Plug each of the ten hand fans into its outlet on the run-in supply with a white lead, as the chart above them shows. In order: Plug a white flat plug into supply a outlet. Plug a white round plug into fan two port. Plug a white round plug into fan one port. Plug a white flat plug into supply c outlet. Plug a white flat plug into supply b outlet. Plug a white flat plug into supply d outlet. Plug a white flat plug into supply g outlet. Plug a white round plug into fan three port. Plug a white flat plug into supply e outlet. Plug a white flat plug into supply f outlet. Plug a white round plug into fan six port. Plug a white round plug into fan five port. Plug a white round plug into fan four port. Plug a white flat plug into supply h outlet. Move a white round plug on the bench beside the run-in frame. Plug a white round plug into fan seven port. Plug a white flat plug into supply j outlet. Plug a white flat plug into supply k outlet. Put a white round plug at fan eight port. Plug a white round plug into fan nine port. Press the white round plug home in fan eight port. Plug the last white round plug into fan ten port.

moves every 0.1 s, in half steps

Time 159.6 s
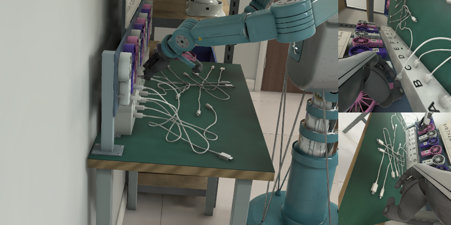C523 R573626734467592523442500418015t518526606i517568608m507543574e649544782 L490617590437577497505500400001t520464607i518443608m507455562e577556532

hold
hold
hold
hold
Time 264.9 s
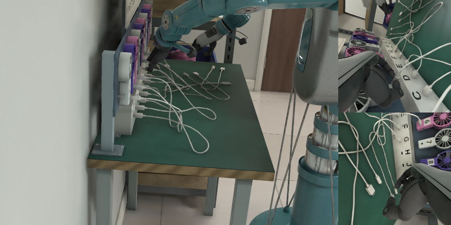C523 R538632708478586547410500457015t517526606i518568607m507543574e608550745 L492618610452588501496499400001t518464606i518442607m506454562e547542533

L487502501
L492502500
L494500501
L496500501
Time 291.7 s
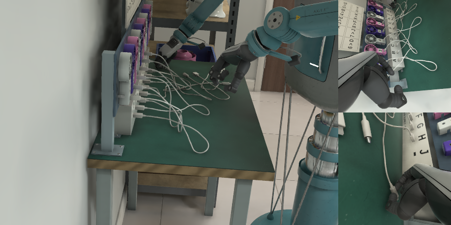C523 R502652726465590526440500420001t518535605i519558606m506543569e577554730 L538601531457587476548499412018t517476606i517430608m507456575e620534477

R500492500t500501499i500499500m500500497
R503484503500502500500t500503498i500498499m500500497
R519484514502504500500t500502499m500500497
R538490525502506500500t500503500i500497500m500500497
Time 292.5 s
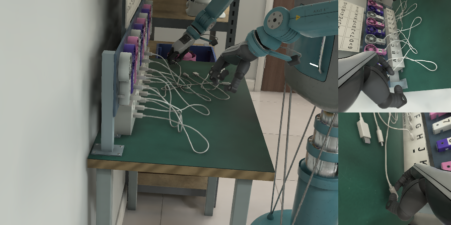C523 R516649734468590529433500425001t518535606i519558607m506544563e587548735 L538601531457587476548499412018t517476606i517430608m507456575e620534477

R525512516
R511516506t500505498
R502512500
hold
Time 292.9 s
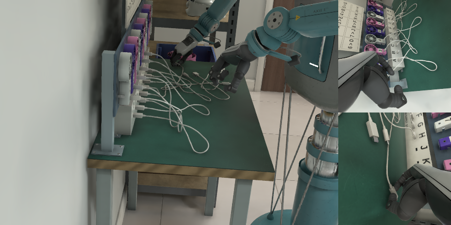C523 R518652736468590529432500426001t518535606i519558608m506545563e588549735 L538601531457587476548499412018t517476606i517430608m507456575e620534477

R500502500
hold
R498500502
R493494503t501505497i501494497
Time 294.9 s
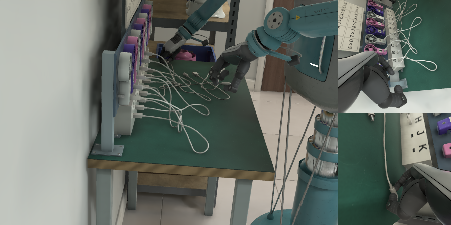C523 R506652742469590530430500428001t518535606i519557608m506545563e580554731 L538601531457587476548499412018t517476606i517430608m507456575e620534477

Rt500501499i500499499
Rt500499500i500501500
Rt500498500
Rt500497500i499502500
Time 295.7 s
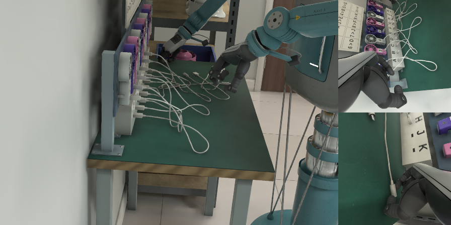C523 R506652742469590530430500428012t518528607i517566607m506544567e580554731 L538601531457587476548499412018t517476606i517430608m507456575e620534477

Rt500495500i500502500m500500506
Rm500500506
R500492500t499499500
R500482500498500500500
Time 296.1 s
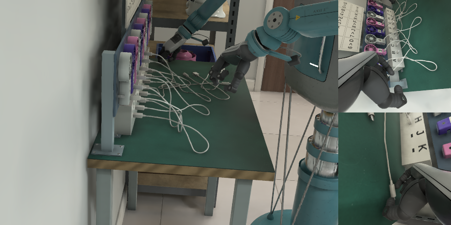C523 R506651742469590530430500428016t517524607i518567607m506544573e581554732 L538601531457587476548499412018t517476606i517430608m507456575e620534477

R503468495497504497500t500501499
R507462485495508497500t500505499i500496499m500500499
R517464469497518495500t501502500i500500501m500500501
R526474455497526495500t500502500i500498500m499500500
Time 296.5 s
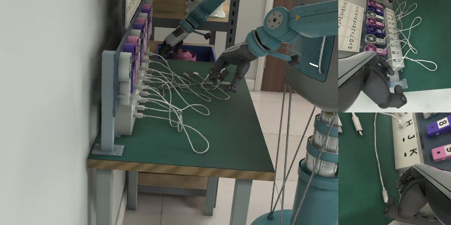C523 R509644738475592531424501435012t517527606i518565607m506544574e586548735 L538601531457587476548499412018t517476606i517430608m507456575e620534477

R524480454496524499500i500502500m500500501
R516486465498518502500i500501500
R515490470498516500500
R514492472498516498500
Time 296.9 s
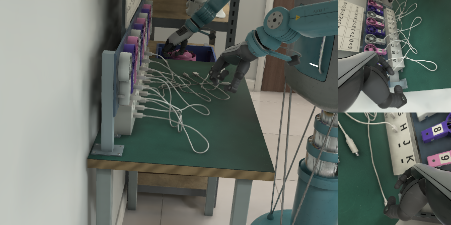C523 R513641731478592532416499446012t517528606i518566607m506544574e592544737 L538601531457587476548499412018t517476606i517430608m507456575e620534477

R517492467498518498500t500498500i500502500
R522492458500526500500
R525494452502532500500
R523500452504534501500
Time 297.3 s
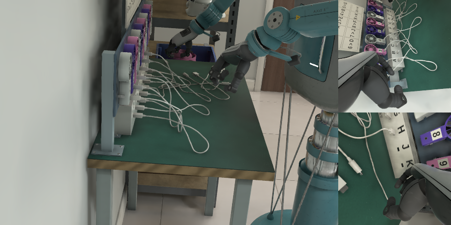C523 R518639723485592536407500462015t517526606i518568608m506544574e593543737 L538601531457587476548499412018t517476606i517430608m507456575e620534477

R519504453506534501500
R518506457508534502500
R520506457508536502500
R520504457508536500500e461530483
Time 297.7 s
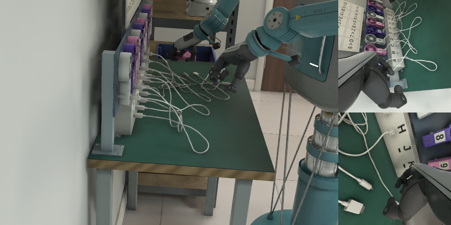C523 R523640712495590543400500490015t517526606i518568608m506544574e587547735 L538601531457587476548499412018t517476606i517430608m507456575e620534477

R520504457506536499500e464540480
R520506457506534499500
R518506465506530499500
R510502474506522499500
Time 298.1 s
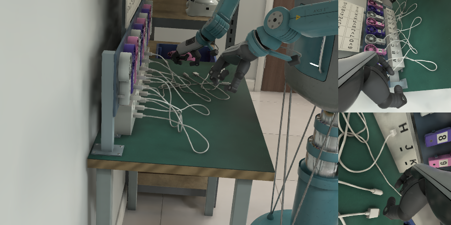C523 R527641705505588546401500512015t517526606i518568608m506544574e580555731 L538601531457587476548499412018t517476606i517430608m507456575e620534477

R505502485504512499500
R503500495
hold
R500500500
hold
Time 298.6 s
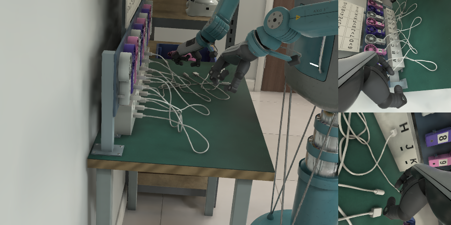C523 R528641703508588548401500517015t517526606i518568608m506544574e578557729 L538601531457587476548499412018t517476606i517430608m507456575e620534477

R500508500500502500500t500499500
R498520500
R498534500500502500500
R498544498500502500500
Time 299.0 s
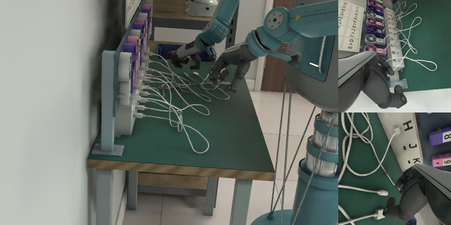C523 R527645703509588548402500518016t517525606i518568608m506544574e577560728 L538601531457587476548499412018t517476606i517430608m507456575e620534477

R498542498
R500532500
R500520500500494500500t500501500
R500508500500482500500t500504499i500496499m500500499
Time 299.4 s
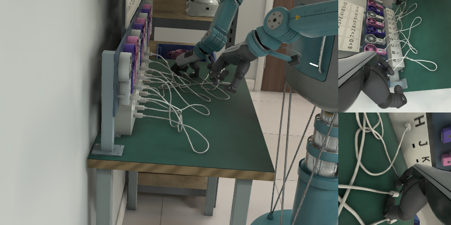C523 R527652703509587548402500519016t517525606i518568607m506544574e575564726 L538601531457587476548499412018t517476606i517430608m507456575e620534477

R502504498500472498500t501510497i501491497m500500497
R502504498500466498500t501515495i502486494
R502504498500462500500t501513495i502488495m500500497
R500502500500460500500t501507498i501494498m500500497
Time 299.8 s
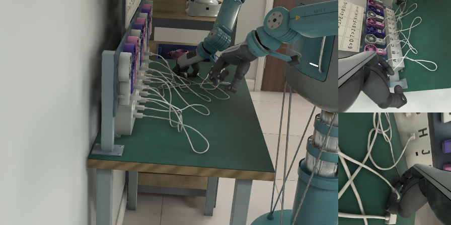C523 R527652702497587549400500494001t518535603i519559604m507544571e578561729 L538601531457587476548499412018t517476606i517430608m507456575e620534477

R500502500498460500500t500502500i500498501m500500497
R500502500498462500500t500497502i500501502m500500497
R502502500500464500500t499494502i499504502m500500497
R502504500500470500500t499495502i499502502m500500497
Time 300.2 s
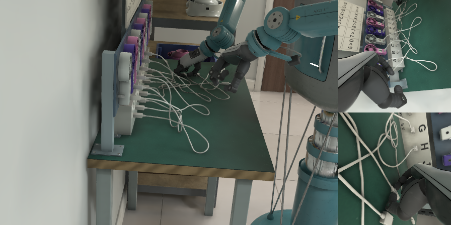C523 R526652702484587546406500467003t518534605i518560605m507544567e582556732 L538601531457587476548499412018t517476606i517430608m507456575e620534477

R502504500500478498500t500496502i499505502m499500500
Rt500497501m500500503
Rm500500505
Rm500500505
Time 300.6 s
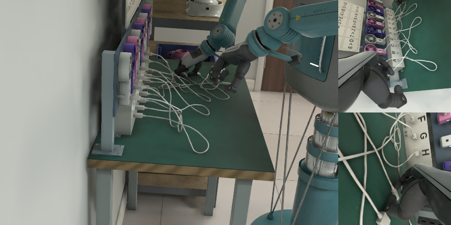C523 R526652702480587545409500458007t517531605i518562606m506544569e584555733 L538601531457587476548499412018t517476606i517430608m507456575e620534477

Rt501506499i501495500m500500503
Rt502514495i502488496m500500499
Rt503521490i504482491m500500497
Rt503519490i504483490
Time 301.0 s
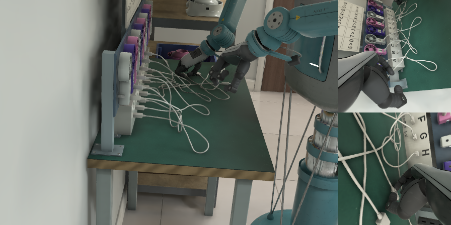C523 R526652702480587544409500458001t518535605i519559606m506544570e584555733 L538601531457587476548499412018t517476606i517430608m507456575e620534477

R502498502m500500497
R500488502t503519489m500500497
R500478502t502520487i504481488m500500497
R500470500t502517488i504483490m500500497
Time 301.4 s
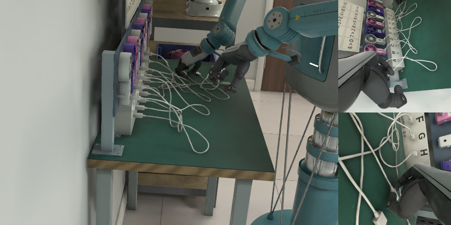C523 R526650703480587544409501458000t518537606i518559607m506544566e584553733 L538601531457587476548499412018t517476606i517430608m507456575e620534477

R500474498t501513491i503487493m500500497
R498486500t500509494i502490495m500500497
Rt500508494i502491495m500501498
hold
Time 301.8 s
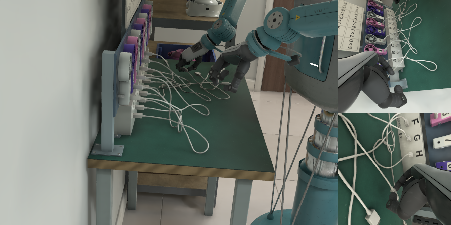C523 R526646702480587545409501458000t518536606i519558607m506544563e586551734 L538601531457587476548499412018t517476606i517430608m507456575e620534477

hold
hold
hold
R499494496498494500500
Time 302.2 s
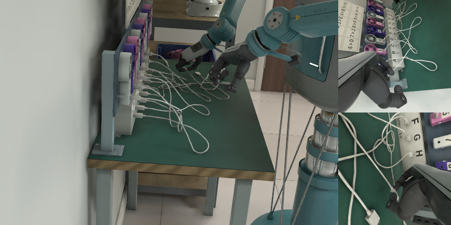C523 R526646702480587545409501458000t518536605i519558607m506544562e586551734 L538601531457587476548499412018t517476606i517430608m507456575e620534477

R500486492496488499500
R499476485494482499500
R498468479493474496500
R497462475491468494500
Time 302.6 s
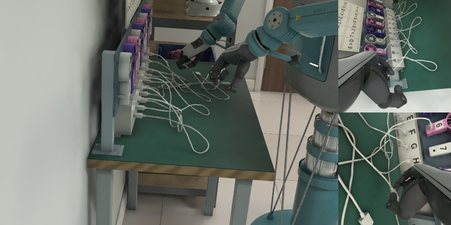C523 R526642699476589538416500446000t518536605i519558607m506544562e588547735 L538601531457587476548499412018t517476606i517430608m507456575e620534477

R496458472491464494500t501510495
R493458468493464494500t501509495m500501500
R487458464495464495500t501510495
R481460463497464497500t501509495
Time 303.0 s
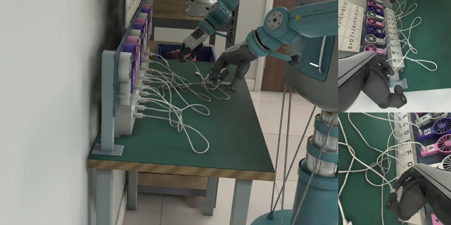C523 R524633692471592527433501426001t518536605i519558607m506545562e592541737 L538601531457587476548499412018t517476606i517430608m507456575e620534477

R480462463498462500500
R478464462500464500500t501511494i501490494
R474466461502464500500t501513493i502488493
R467470462502464502500
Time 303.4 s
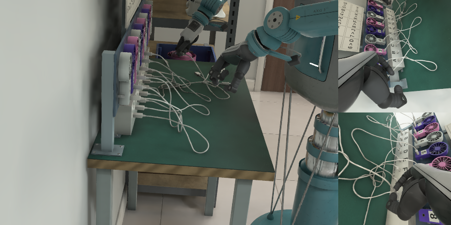C523 R519625683465592518454500411001t518536606i518558607m506545562e590540736 L538601531457587476548499412018t517476606i517430608m507456575e620534477

R458474466501464504500
R448480468501464506500t502515491i503486491
R443482471502464509500t502517489i503484489
R442484475502466509500t503519488i504482488
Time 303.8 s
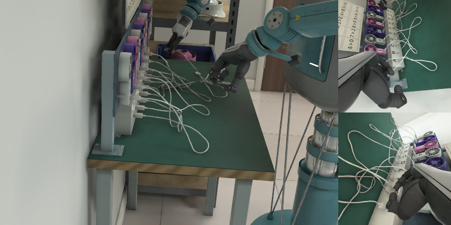C523 R508620676458590509479500402001t518536606i518558607m506545562e584547734 L538601531457587476548499412018t517476606i517430608m507456575e620534477

R445486478500470508500t502520486i504481487e462536479
R454492484501480506500t503522486i505480487
R463494492501488504500
R476498499
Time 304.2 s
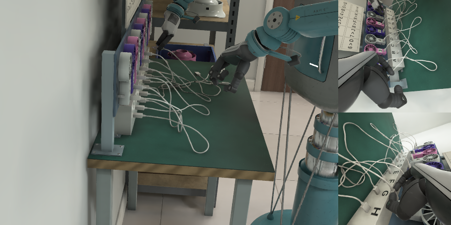C523 R498618672453588502495500400000t518536606i518558608m506545562e578554730 L538601531457587476548499412018t517476606i517430608m507456575e620534477

R484500500t502519487i504483488
R492500500t501515490i503486491m500500499
Rt500511494i502490494
hold
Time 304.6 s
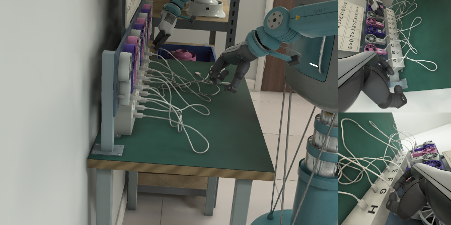C523 R496618672453588502495500400000t518536606i519558608m506545562e576555729 L538601531457587476548499412018t517476606i517430608m507456575e620534477

Rt501510494
hold
hold
R496502501
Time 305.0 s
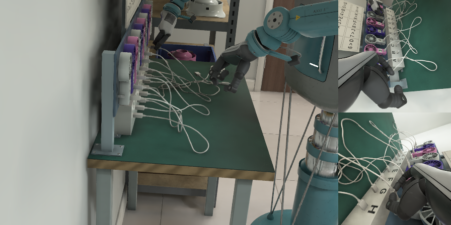C523 R496618672453588502495500400001t518536606i518558608m506545561e576555729 L538601531457587476548499412018t517476606i517430608m507456575e620534477

R494504501
R492502500
R494500501
R494500499
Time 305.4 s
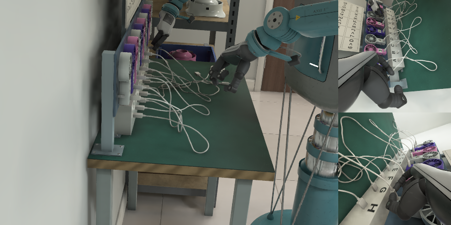C523 R494618673453588502495500400001t518536606i518558608m506545561e576556729 L538601531457587476548499412018t517476606i517430608m507456575e620534477

Rm500500501
R496500499
R496500501
hold
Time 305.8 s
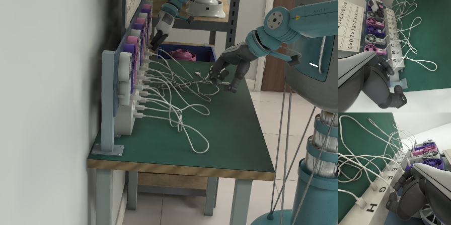C523 R494618672453588502495500400001t518536606i518558608m506545562e575556728 L538601531457587476548499412018t517476606i517430608m507456575e620534477

hold
Rt501513493i503488493
R498500502t501516490i503485490
R498498502i502486491
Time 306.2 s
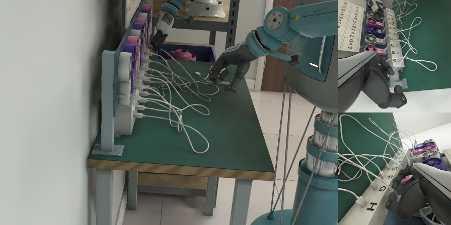C523 R493618673453588502495500400000t518536606i523557608m506545562e575556728 L538601531457587476548499412018t517476606i517430608m507456575e620534477

R496496499i498487491
R490496500t503518489i502484489
R487496503500500500500t503520487i504482487
Rt503522485i505480485
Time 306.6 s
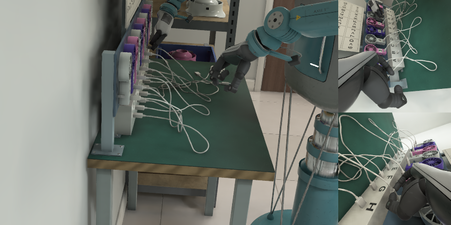C523 R493618673453588502496500400001t518536606i518558608m506545562e574557728 L538601531457587476548499412018t517476606i517430608m507456575e620534477

hold
R491498502
hold
Rt502517489i504484490
